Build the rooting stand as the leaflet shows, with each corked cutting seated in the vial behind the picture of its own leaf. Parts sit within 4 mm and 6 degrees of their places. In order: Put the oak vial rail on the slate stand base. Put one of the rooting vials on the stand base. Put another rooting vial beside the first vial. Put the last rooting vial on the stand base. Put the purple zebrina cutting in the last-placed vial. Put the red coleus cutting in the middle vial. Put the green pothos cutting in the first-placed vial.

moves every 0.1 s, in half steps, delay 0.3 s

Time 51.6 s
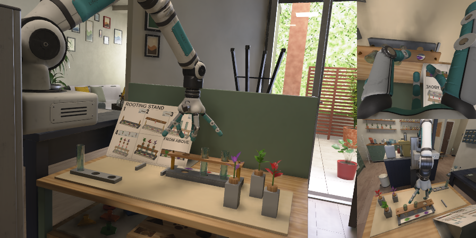C509 R512561535500600499467501594050t500467646i613463629m520527647r480527646l387464629e461434477

R394494499
R394496499
R394496499i502499498
R394498499
R394498497
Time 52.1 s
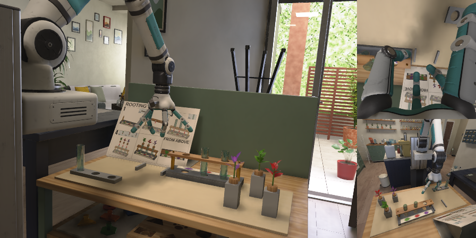C509 R483559535500600499467501594050t500467646i611464631m520527647r480527646l387464629e447424475

R394500497
R394502499
R396504499
R396504497
R396506497
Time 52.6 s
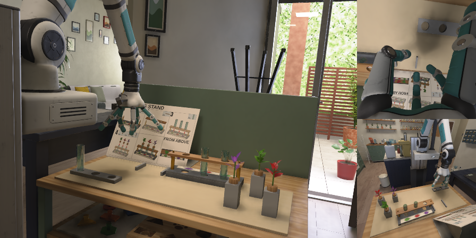C509 R454559535500600499467501594050t500467646i613463629m520527647r480527646l387464629e433418474

R396508499502500502500
R396514499
R402518499
R420522499
R442526497
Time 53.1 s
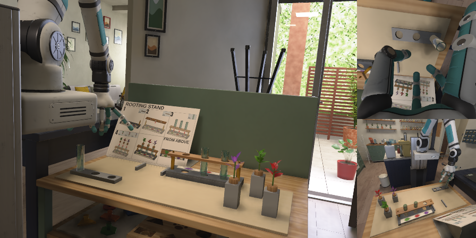C509 R425562536500600500467500594050t500467646i613463629m520527647r480527646l387464629e421417475

R468530498
R490528498
R500516498
R502504496
hold
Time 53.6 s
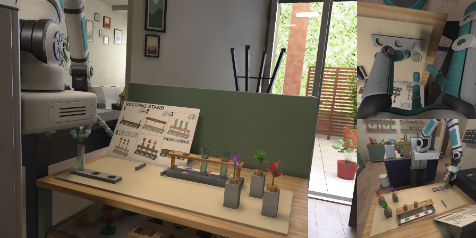C509 R408569536500600500467500594050t500467646i613463629m520527647r480527646l387464629e412420480

hold
hold
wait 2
R502498498
hold
R502498496
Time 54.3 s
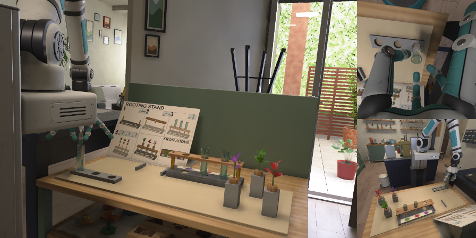C509 R409570536500600500467500594050t500467646i613463629m520527647r480527646l387464629e412421481

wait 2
R500520496t500503500m498497500r502497500
R500540494t500505500m497496500r503496500
R502542496m497496500
R502532498t500505500m497496500r503496500
R500518496t500505500m497496500r503496500
R500504496t500505500m497495500r503496500
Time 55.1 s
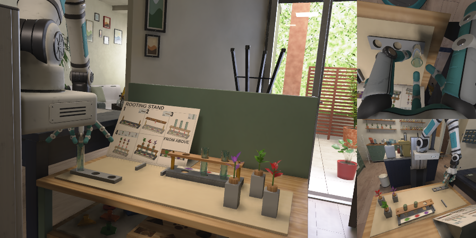C509 R409575535500600500467500594045t500469646i613463629m518525647r482525647l387464629e412424484

Rt500505500m497495500r503496500
Rt500505500m497495500r503496500
Rt500505500m496495500r503496500
Rt500501500m499499499r502498500
Rt500504497i499500501m497496497r503496497l501500501
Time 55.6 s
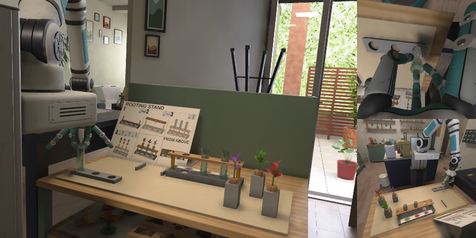C509 R409580535500600500467500594031t500477646i613463629m514519647r486519647l387464629e412427487

Rt500509494i496501503m494492494r505493495l504501504
R500496496t500513493i493502506m492490494r507491494l506502505
R500474496i494502505l506502505
R504452498i494502505l506502505
R520446498i494502505l506502505
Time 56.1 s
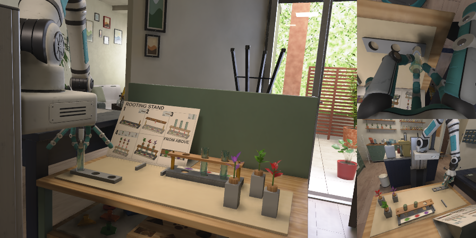C509 R409580535500600500467500594025t500480646i610464632m512516646r488517646l389464631e412427487

R542448498i494502504m494490494l506502504
R570452503i494502504l506502504
R592454505i495502504l507502504
R602458505i494502504r506491495l507502504
R604462503i496501502l507502504
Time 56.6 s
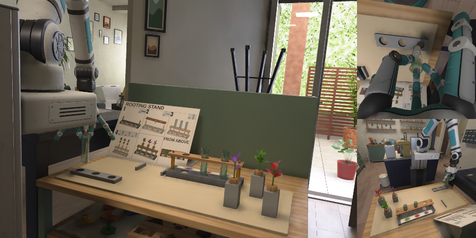C509 R415568535499600500467500594024t500480646i601467639m512516646r488517646l399467639e415421480

R604466503i500500499l506502503
R604468503i499500500l505502502
R604470505i497501502
R606472505i495502503
R606476503
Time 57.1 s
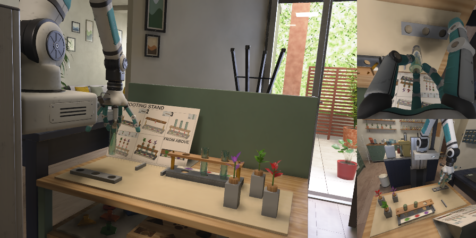C509 R443558538499600500467500594024t500480646i595469642m512516646r488517646l409470644e426417474

R606476503i499501500
R608478505
R608478505i499500500
R608482503
R608484503
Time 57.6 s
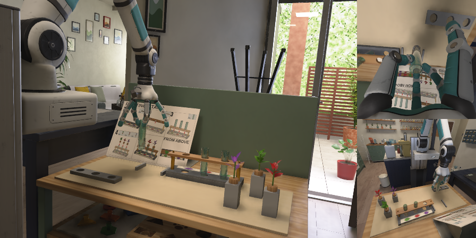C509 R471551540499600500467500594024t500480646i591471645m512516646r488517646l411471645e437419473

R608490503
R604494505
R588502503
R568512501
R538522500
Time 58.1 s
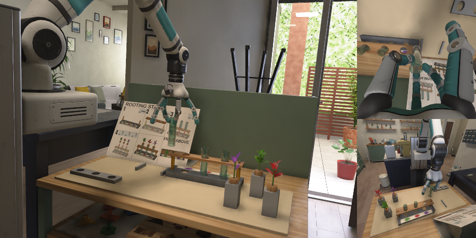C509 R501548541499600500467500594024t500480646i590470645m512516646r488517646l411471645e450425474

R514526498
R500516498
hold
hold
hold
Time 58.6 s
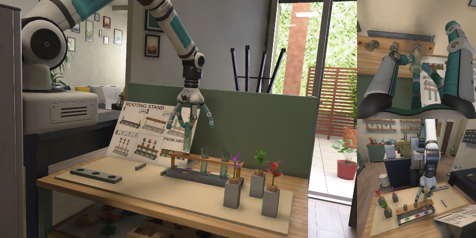C509 R513553542499600499467500594024t500480646i590471645m512516646r488517646l411471645e459433477

hold
hold
hold
R498498498
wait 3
R498508498
R496520500498500498500
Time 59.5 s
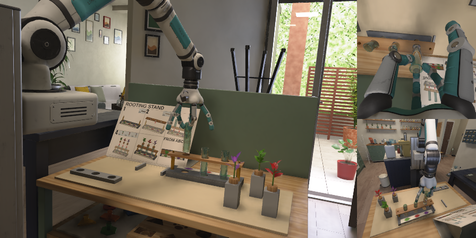C509 R513553542500600500467500594024t500480646i590471645m512516646r488517646l411471645e459433478

R498526500
R500528498
R500544496
R500558496
R500560498
R500554498
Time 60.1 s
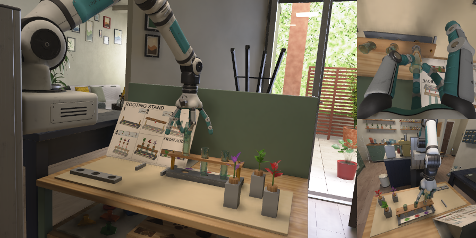C509 R512559543500600499467501594024t500480646i590471645m512516646r488517646l411471645e460436480

R500540498
R498526496
R500512498
hold
R500498498
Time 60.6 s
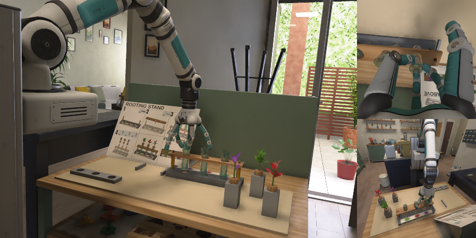C509 R512574543500600498467502594024t500480646i590471645m512516646r488517646l411471645e463444484

hold
Rt500509495m496493496r504493496
Rt500503499m499498499r501498499
Rt500499500m500501500r500501500
hold
Rt500499500m500501500r500501500
Rm501500500r499501500
Rt500497500i501500499m502503500r498502500l498499499
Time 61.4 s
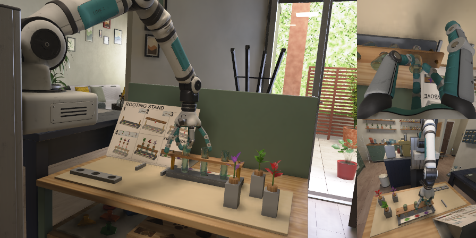C509 R512575543501600499467501594027t500479646i590471645m513517647r487518646l411471645e464445484

Rt500492500i508497495m505506500r496505500l491497496
Rt500490500i515495491m506509500r494508500l484495491
Rt500489500i516495490m507510500r493509500l485495490
Rt500489500m507510500r493510500l488496491
Rt500490500i509497493m506509500r494509500l491497493
Rl494498495
Rm502503500l496499497
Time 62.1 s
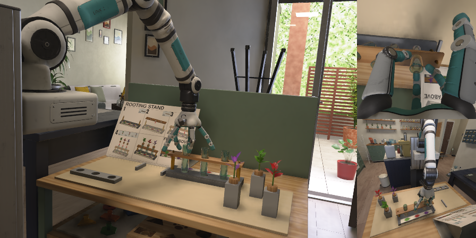C509 R512575543501600499467501594048t500467646i603466637m519526647r481525646l397467637e464445484

R500494498i501500499
R500474498
R500452496i501500499
R504444488
R510446478i503499497
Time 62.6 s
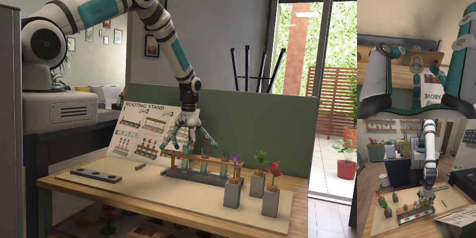C509 R512575543501600499467501594068t500458646i612463630m525534647r475534646l387464629e463444484

R526448454
R541450432500498500500
R547456418
R549462414500498500500
R551468412
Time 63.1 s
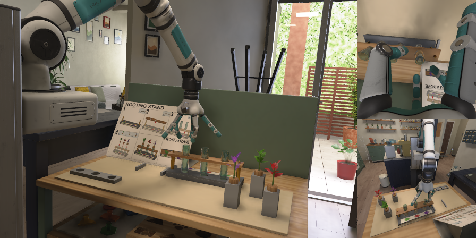C509 R515562538501600499467501594069t500458646i611464631m525534647r475534646l387464629e462436478

R551472412500498502500
R551476412
R551478412500498500500
R551480410
R553484410500498500500
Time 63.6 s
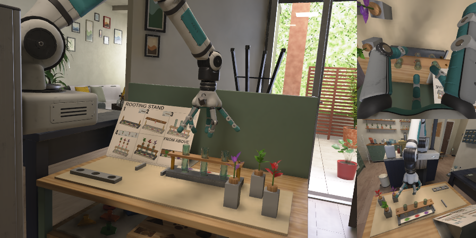C509 R529552515500600500465500594069t500458646i612464630m525534647r475534646l387464629e465428465

R551492412500496500500
R549500416
R539510430
R528520448
R514528472
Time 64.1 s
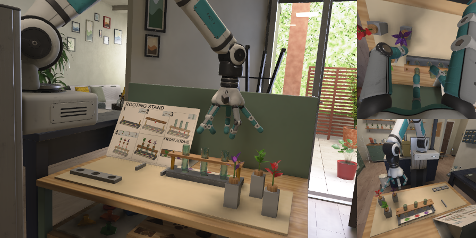C509 R543548492500600500463500593069t500458646i612464630m525534647r475534646l387464629e469426454

R504528490
R498518498
hold
hold
hold
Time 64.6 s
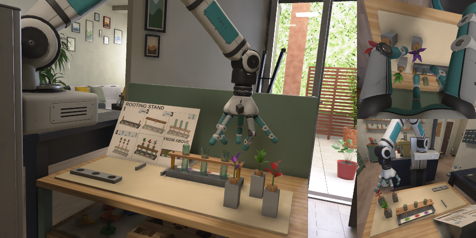C509 R550554481500600500463500593069t500458646i612464630m525534647r475534646l387464629e475430450

hold
R498498500
hold
R496498502
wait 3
R496526496t500503500i501500499m498497500r502497500
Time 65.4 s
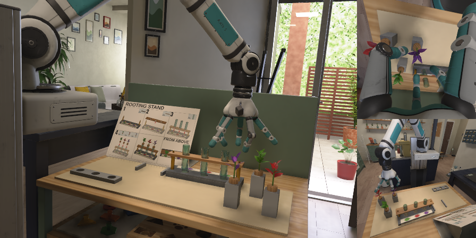C509 R550555481500600500463500593069t500458646i612464630m525534647r475534646l387464629e475430450

R496556496t500504500m497496500r503496500
R496576496t500504500m497496500
R498580498t500504500i502499498m497496500r503496500
R498576498t500504500m497496500r502496500
R498566498t500504500m497496500r502496500
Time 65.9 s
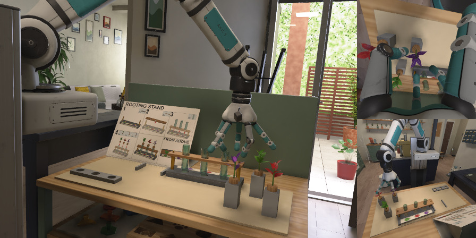C509 R550561481500600500463500593064t500460646i611464631m523532647r477532646l387464629e477433451

R498550498t500504500m497496500r503496500
R498532500t500504500m497496500r503497500
R498514500t500504500m497496500r503497500
Rt500504500m497496500r503496500
Rt500504500m497496500
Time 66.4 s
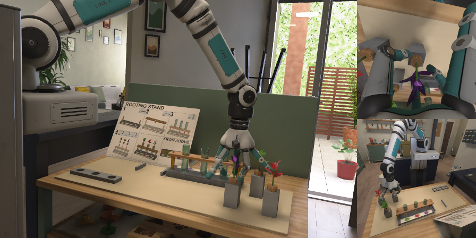C509 R550580480499600500463500593050t500466646i612463630m519526647r480527646l387464629e485443454

Rt500504500m497496500r503496500
Rt500504500m497496500r503496500
Rt500504500m497495500r503496500
Rt500504500m497495500r503496500
Rt500504500m496495499r503496500
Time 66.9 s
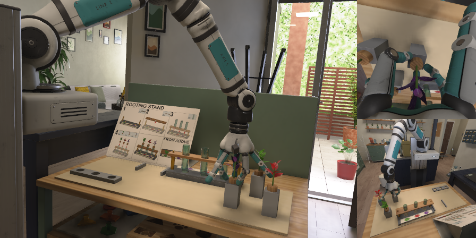C509 R550582481500600500463500593037t500473646i612463630m515520647r484522647l387464629e485445455

R498500498t500504500m499500499r501498500
Rt500501499m497497498r501498498
R498494498t500506497i499501501m495493496r504494496l502500502
R498470500t500508495i495502504m493491495r506492495l506501505
R498442500i492502507m494492496l507502506
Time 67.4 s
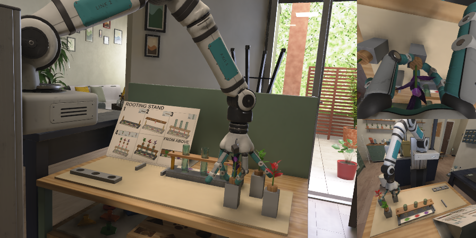C509 R550582481500600500463500593027t500478647i612463630m513517647r487518647l387464629e485445455

R498426498t500509496i493502506l506502505
R498422500t500508496i496501503r505494497l506502505
R494430506i497501502l506502505
R488440518i497501502l506502505
R474446542i497501502l503501502
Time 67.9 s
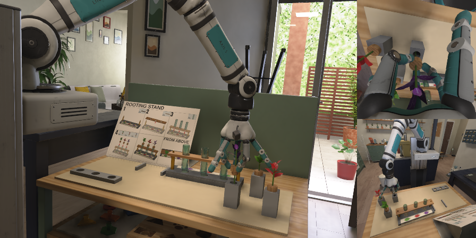C509 R550570480500600500463500593025t500478646i603466638m512515647r488517646l394465635e482438453

R459446564i496501502
R451452576l501501501
R449458582i497501502l503501502
R449464584i496502502l502501501
R449466584l500500499
